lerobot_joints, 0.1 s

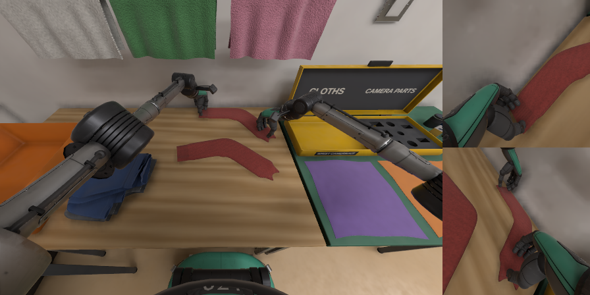R joints 63 47 -60 88 63 -55 6, 607 -187 23, -1 0 -100, 87 50 -1, 35, tips 15 22 124, 21 72 125, 4 71 126, -13 72 121, -27 74 109. L joints 82 -2 -48 16 45 -48 -1, 756 90 24, 0 1 -100, -97 26 0, 32, tips 15 -24 124, 21 -70 125, 4 -71 125, -13 -71 122, -28 -73 109. Torso joints 220. Base. Head 0 41. Camera 149 0 465, 64 0 -77, 0 -100 0
{"right_j1.pos": 63.2, "right_j2.pos": 46.9, "right_j3.pos": -59.9, "right_j4.pos": 88.4, "right_j5.pos": 63.1, "right_j6.pos": -55.0, "right_j7.pos": 6.1, "right_grip.pos": 36, "right_thumb_x.pos": 14.9, "right_thumb_y.pos": 21.8, "right_thumb_z.pos": 124.1, "right_index_x.pos": 21.0, "right_index_y.pos": 71.6, "right_index_z.pos": 125.2, "right_middle_x.pos": 4.3, "right_middle_y.pos": 71.5, "right_middle_z.pos": 125.5, "right_ring_x.pos": -12.5, "right_ring_y.pos": 71.9, "right_ring_z.pos": 121.3, "right_little_x.pos": -27.3, "right_little_y.pos": 73.8, "right_little_z.pos": 109.0, "left_j1.pos": 82.1, "left_j2.pos": -2.1, "left_j3.pos": -47.7, "left_j4.pos": 16.1, "left_j5.pos": 45.1, "left_j6.pos": -47.5, "left_j7.pos": -1.3, "left_grip.pos": 33, "left_thumb_x.pos": 15.0, "left_thumb_y.pos": -23.6, "left_thumb_z.pos": 124.2, "left_index_x.pos": 21.2, "left_index_y.pos": -70.3, "left_index_z.pos": 125.3, "left_middle_x.pos": 4.2, "left_middle_y.pos": -70.7, "left_middle_z.pos": 124.9, "left_ring_x.pos": -12.6, "left_ring_y.pos": -70.9, "left_ring_z.pos": 121.9, "left_little_x.pos": -28.0, "left_little_y.pos": -73.2, "left_little_z.pos": 109.4, "t1.pos": 220.0, "forward.pos": 0.0, "left.pos": 0.0, "turn_left.pos": 0.0, "pan.pos": -0.1, "tilt.pos": 41.3}

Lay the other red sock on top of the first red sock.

{"right_j1.pos": 63.2, "right_j2.pos": 46.9, "right_j3.pos": -59.9, "right_j4.pos": 88.3, "right_j5.pos": 63.1, "right_j6.pos": -55.0, "right_j7.pos": 6.0, "right_grip.pos": 36, "right_thumb_x.pos": 14.8, "right_thumb_y.pos": 22.0, "right_thumb_z.pos": 124.2, "right_index_x.pos": 21.0, "right_index_y.pos": 71.5, "right_index_z.pos": 125.2, "right_middle_x.pos": 4.3, "right_middle_y.pos": 71.4, "right_middle_z.pos": 125.6, "right_ring_x.pos": -12.6, "right_ring_y.pos": 72.4, "right_ring_z.pos": 121.4, "right_little_x.pos": -27.3, "right_little_y.pos": 73.6, "right_little_z.pos": 109.0, "left_j1.pos": 82.6, "left_j2.pos": -2.8, "left_j3.pos": -47.5, "left_j4.pos": 14.6, "left_j5.pos": 45.3, "left_j6.pos": -47.0, "left_j7.pos": -1.9, "left_grip.pos": 33, "left_thumb_x.pos": 15.0, "left_thumb_y.pos": -23.3, "left_thumb_z.pos": 124.2, "left_index_x.pos": 21.3, "left_index_y.pos": -70.4, "left_index_z.pos": 125.3, "left_middle_x.pos": 4.1, "left_middle_y.pos": -70.8, "left_middle_z.pos": 124.9, "left_ring_x.pos": -12.6, "left_ring_y.pos": -70.8, "left_ring_z.pos": 121.9, "left_little_x.pos": -28.0, "left_little_y.pos": -73.0, "left_little_z.pos": 109.4, "t1.pos": 220.0, "forward.pos": 0.0, "left.pos": 0.0, "turn_left.pos": 0.0, "pan.pos": -0.1, "tilt.pos": 41.4}
